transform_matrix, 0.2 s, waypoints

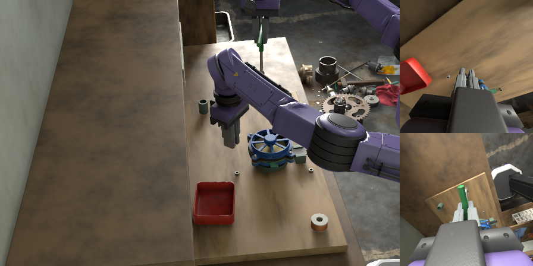R 453 -339 215, 0 0 -100, -99 17 0, 11. L 543 -87 74, -1 0 -100, -58 -82 1, 9. Base. Camera 538 1027 982, 6 -78 -62, -100 -1 -7
right matrix: -0.170 -0.985 -0.002 0.453 -0.985 0.170 0.002 -0.339 -0.002 0.002 -1.000 0.215; gripper: 0.011
left matrix: 0.816 -0.579 -0.008 0.543 -0.579 -0.816 0.000 -0.087 -0.007 0.005 -1.000 0.074; gripper: 0.009
base: 0.000 0.000 0.000

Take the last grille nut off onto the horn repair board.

right matrix: -0.170 -0.985 -0.001 0.452 -0.985 0.170 0.002 -0.339 -0.002 0.001 -1.000 0.216; gripper: 0.000
left matrix: 0.815 -0.579 -0.003 0.542 -0.579 -0.815 -0.001 -0.087 -0.002 0.003 -1.000 0.040; gripper: 0.000
